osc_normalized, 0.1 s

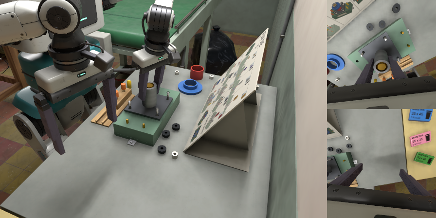R 470 -282 187, 0 0 -100, -15 -99 0, 128. L 425 17 105, -19 5 -98, -25 -97 0, 48. Base. Camera 836 -555 577, -42 68 -61, 84 54 2

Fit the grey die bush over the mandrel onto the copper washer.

[0.000, 0.000, 0.000, 0.000, 0.000, 0.000, -1.00, 0.001, 0.000, -0.003, 0.000, 0.000, 0.000, 0.02, 0.000, 0.000, 0.000]
